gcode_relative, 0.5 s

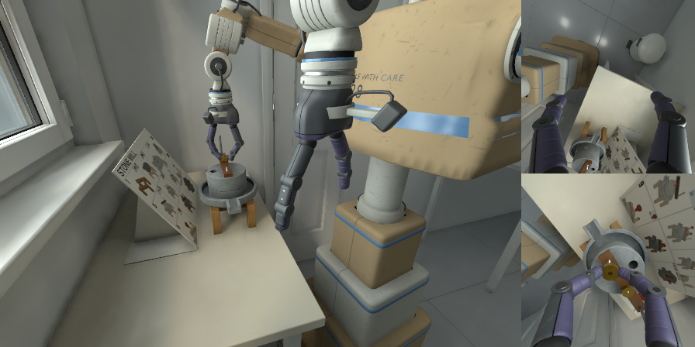R 384 -238 233, 0 -1 -100, 71 -71 1, 20, tips 0 -15 146, 0 21 146. L 369 161 296, 0 0 -100, 95 30 0, 126, tips 0 73 146, 0 -72 147. Base. Camera 560 390 469, -37 -83 -42, -91 42 -3

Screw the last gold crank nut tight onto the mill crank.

T1 G91 G1 X-0.1 Y0.9 Z-7.6 A-0.2 B0.1 C0.2 S5.7
T2 G91 G1 X-0.2 Y-0.6 Z0.1
